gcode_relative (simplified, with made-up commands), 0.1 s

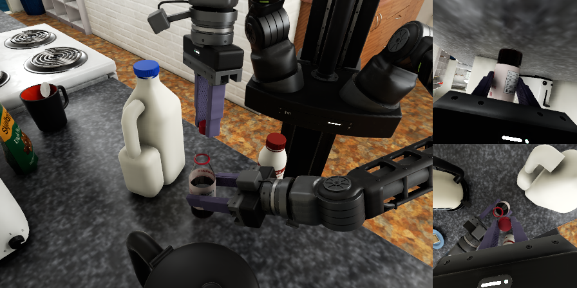R 555 -183 208, 15 1 -99, -62 -78 -10, 29. L 586 -183 65, -8 -92 -38, 100 -9 0, 51. Camera 934 -22 512, -71 -27 -65, -37 93 2

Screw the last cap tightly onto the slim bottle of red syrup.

T1 G91 G1 X5.7 Y0.6 Z-1.3 A-0.2 B-0.5 C1.0 S19.1
T2 G91 G1 X0.0 Y0.0 Z0.0 A0.0 B0.0 C0.0 S45.3
